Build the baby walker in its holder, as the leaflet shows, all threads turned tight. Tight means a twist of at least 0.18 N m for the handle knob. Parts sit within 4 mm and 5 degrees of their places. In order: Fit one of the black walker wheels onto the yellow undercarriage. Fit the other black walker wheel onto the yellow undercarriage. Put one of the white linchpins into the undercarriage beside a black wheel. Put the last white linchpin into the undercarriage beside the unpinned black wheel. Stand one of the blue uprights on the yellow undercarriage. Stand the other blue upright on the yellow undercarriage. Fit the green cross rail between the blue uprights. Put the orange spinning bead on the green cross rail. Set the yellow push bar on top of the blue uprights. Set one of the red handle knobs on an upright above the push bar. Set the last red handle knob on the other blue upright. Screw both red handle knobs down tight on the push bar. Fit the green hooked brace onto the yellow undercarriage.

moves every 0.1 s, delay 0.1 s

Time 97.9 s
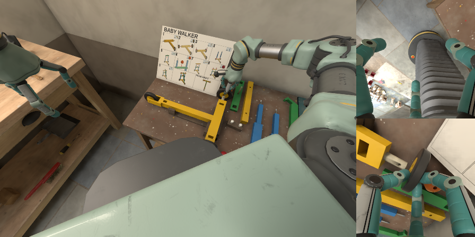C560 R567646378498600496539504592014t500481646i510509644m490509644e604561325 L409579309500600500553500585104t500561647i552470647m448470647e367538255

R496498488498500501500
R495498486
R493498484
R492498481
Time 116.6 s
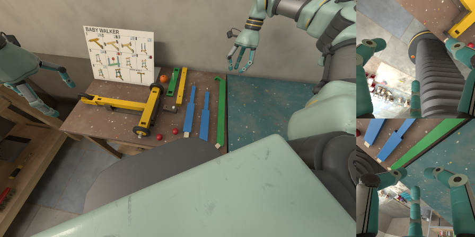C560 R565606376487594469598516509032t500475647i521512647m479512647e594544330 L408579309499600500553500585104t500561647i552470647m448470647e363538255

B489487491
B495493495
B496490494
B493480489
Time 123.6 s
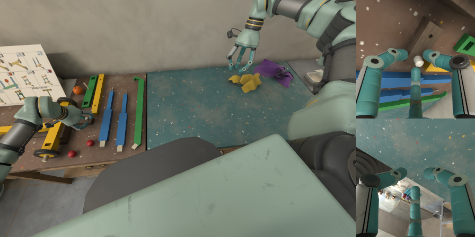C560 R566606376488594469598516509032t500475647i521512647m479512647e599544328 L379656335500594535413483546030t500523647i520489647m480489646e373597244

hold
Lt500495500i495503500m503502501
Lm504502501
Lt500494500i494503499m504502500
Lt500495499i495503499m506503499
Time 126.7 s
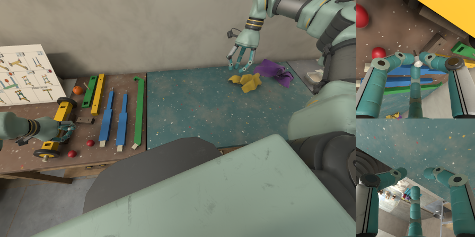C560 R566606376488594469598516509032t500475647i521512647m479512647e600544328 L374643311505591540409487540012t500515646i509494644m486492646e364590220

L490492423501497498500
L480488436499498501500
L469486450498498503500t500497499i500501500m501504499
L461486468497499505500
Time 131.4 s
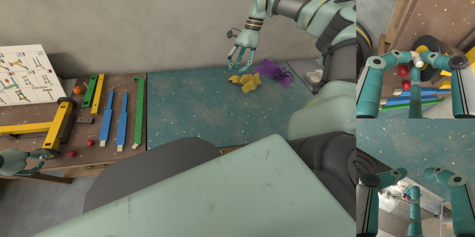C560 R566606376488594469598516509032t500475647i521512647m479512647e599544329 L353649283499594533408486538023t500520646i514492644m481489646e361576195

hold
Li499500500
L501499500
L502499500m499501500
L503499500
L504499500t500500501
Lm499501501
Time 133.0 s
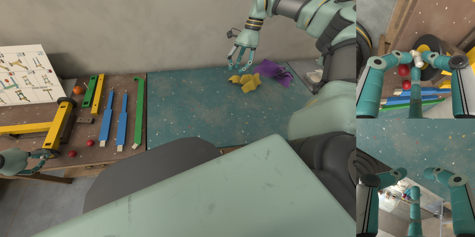C560 R566606376488594469598516509032t500475647i521512647m479512647e599544329 L354649283499595533408486538022t500520646i513493644m481489647e361576195

hold
L499499499
hold
hold
L499499499
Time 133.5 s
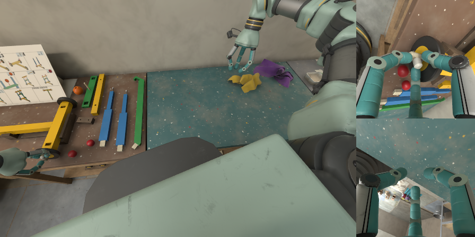C560 R566606376488594469598516509032t500475647i521512647m479512647e599544329 L353649283499594533408486538022t500520646i513493644m481489646e361576195

Lm500502500
hold
hold
Lm499502500
hold
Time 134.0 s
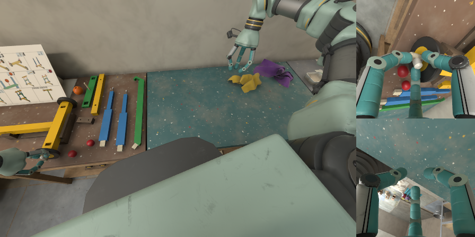C560 R566606376488594469598516509032t500475647i521512647m479512647e599544329 L353649283499594533408486538022t500520646i513493644m481489646e361576195

hold
Lm499502501
Lt500503501i505497502m496501501
Lt500504501i506496502m496500501
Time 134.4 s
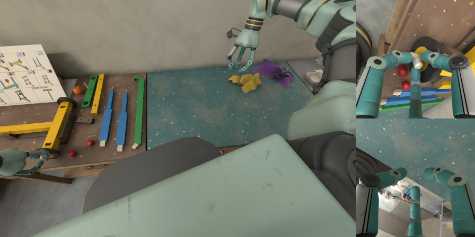C560 R566606376488594469598516509032t500475647i521512647m479512647e599544329 L353649283499594533408486538021t500520646i513493644m481489646e361576195

Li506496502m495500501
Li504498501m496499500
L501498499i503499501
L502498498
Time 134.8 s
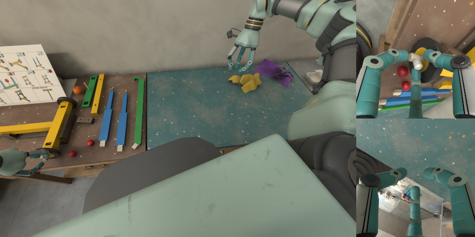C560 R566606376488594469598516509032t500475647i521512647m479512647e599544329 L353649283499594533408486538030t500524647i519489646m479489647e361576195

L503495496
L503492495
L502487493m501499500
L502481492m502500500
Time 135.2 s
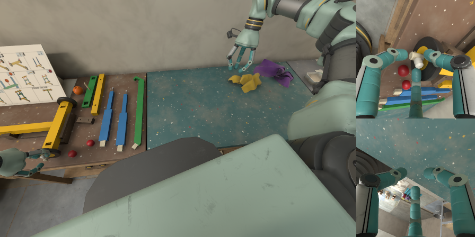C560 R566606376488594469598516509032t500475647i521512647m479512647e599544329 L353648282499594533408486538033t500524647i520488647m477488647e360575194

L503475494499503501500
L507471499499508503500m502500500
L511471508498516505500
L517475517497524507500
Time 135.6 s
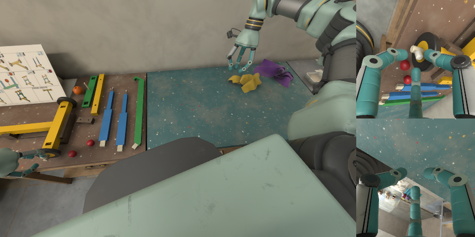C560 R566606376488594469598516509032t500475647i521512647m479512647e599544329 L354642281499595532410485540032t500524647i520488647m478488647e360570193

L522481526495532509500
L527487533494540511500
L530492538494545512500
L531496541494547512500
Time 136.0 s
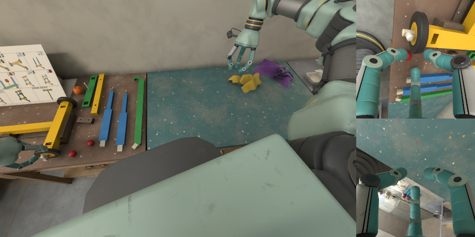C560 R566606376488594469598516509032t500475647i521512647m479512647e599544329 L360635287499596528428480566032t500524647i520488647m479488647e359574200

L531499542494548512500
L532501542494548512500
L532502542494549511500
L531504542494549510500
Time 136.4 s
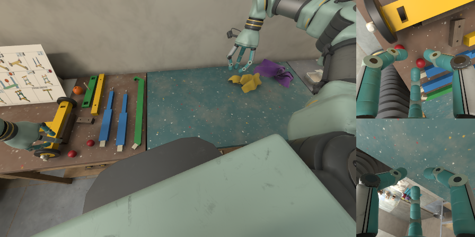C560 R566606376488594469598516509032t500475647i521512647m479512647e599544328 L370635301500598522474479594032t500524647i520488647m479488647e360579218

L530506542494549508500
L530508542494549507500
L530509542494549506500
L530510541494549506500
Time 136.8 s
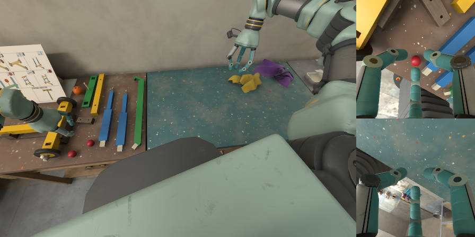C560 R566606376488594469598516509032t500475647i521512647m479512647e599544328 L380637314500599515529486595032t500524647i520488647m479488647e363580237

L530512541494550505500
L530514540495550505500
L528517538495548503500
L526519536495546503500
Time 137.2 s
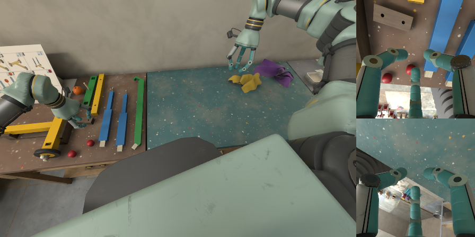C560 R566606376488594469598516509032t500475647i521512647m479512647e599544328 L389641327501600507575495566032t500524647i520488647m479488647e370578255

L523521531496540502500
L519520525497533501500
L513518517498524500500
L508514510499515500500
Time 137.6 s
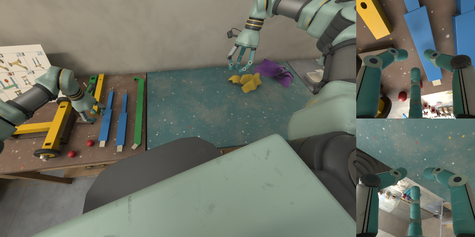C560 R566606375488594469598516509032t500475647i521512647m479512647e599544328 L397648338500600501597500526032t500524647i520488647m479488647e380578269

L504509504499508500500
hold
L500501499500501500500
hold
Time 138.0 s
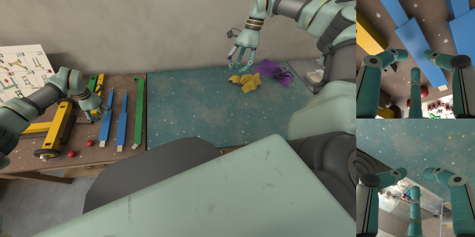C560 R566606375488594469598516509032t500475647i521512647m479512647e599544328 L399652341500600500599500512032t500524647i520488647m479488647e384579273

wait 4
L499499498
hold
hold
Lt500508500i507495500m493496500
Lt500517500i515491500m486492500
Lt500521500i519489500m482490500
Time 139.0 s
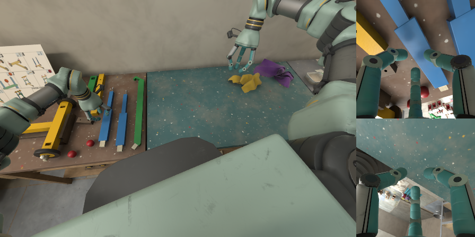C560 R566606375488594469598516509032t500475647i521512647m479512647e599544328 L399652341500600500599500512034t500525647i522488647m478487647e383579273

Li514492500m486492500
hold
hold
hold
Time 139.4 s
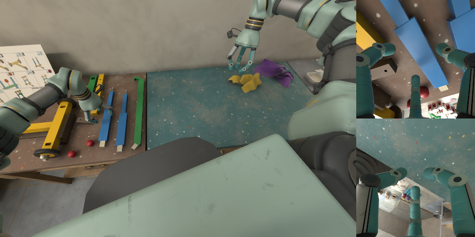C560 R566606375488594469598516509032t500475647i521512647m479512647e599544328 L399652341500600500599500512074t500546647i539477647m461478647e383579273

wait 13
L499500499
L499503499
L499508499
L500514498
L499518498
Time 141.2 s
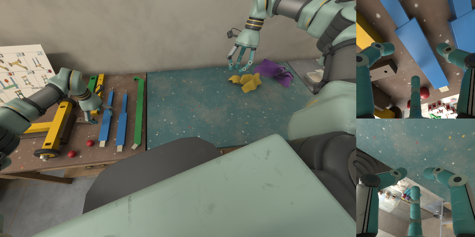C560 R566606375488594469598516509032t500475647i521512647m479512647e599544328 L399653341500600500599500512076t500546647i540477647m460477647e384580273

L499520498
L499518499
L500513499e509513502
L501508498
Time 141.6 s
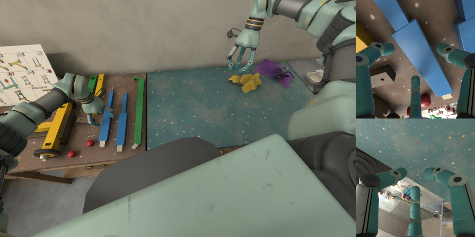C560 R566606375488594469598516509032t500475647i521512647m479512647e599544328 L398659341500600500599500512076t500546647i540477647m460477647e386583273

L500504498
hold
hold
hold
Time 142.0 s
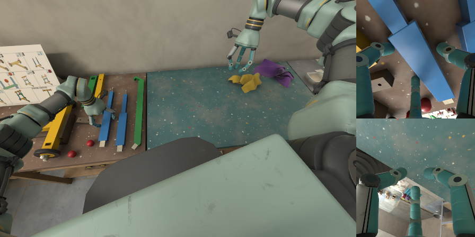C560 R566606375488594469598516509032t500475647i521512647m479512647e599544328 L399662341500600500599500512076t500546647i540477647m460477647e387586273

L500498499
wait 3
L500498499
hold
hold
Lt500491500i493504500m507504500
Lt500488500i490506500m510506500
Lt500488500i490506500m510506500
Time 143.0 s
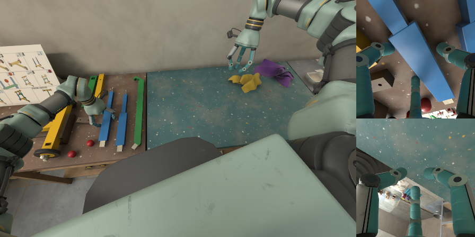C560 R566606375488594469598516509032t500475647i521512647m479512647e599544328 L399662341500600500599500512074t500545647i539477647m461477647e387585273

Lt500496500i496502500m504502500
Lt500497499i497502499m503502499
Lt500493497i494505497m506505497
Lt500491497i491506497m509507497
Li493506498m507506498
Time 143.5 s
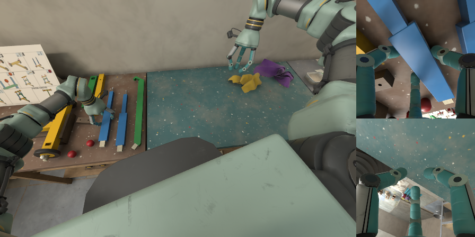C560 R566606375488594469598516509032t500475647i521512647m479512647e599544328 L399662341500600500599500512055t500536647i530482646m470482646e387585273

L500496498t500489497i493507498m507507498
L500492498i495507498m505507498
L500486498i496507498
L500478499t500490498
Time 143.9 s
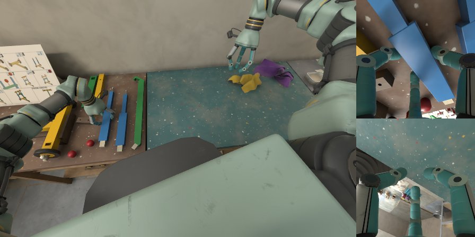C560 R566606375488594469598516509032t500475647i521512647m479512647e599544328 L399661341500600500599500512050t500536646i526483645m473483645e387585273

L500476499i497508499m504508499
L500477499
L500483498
Lt500489497m503508498
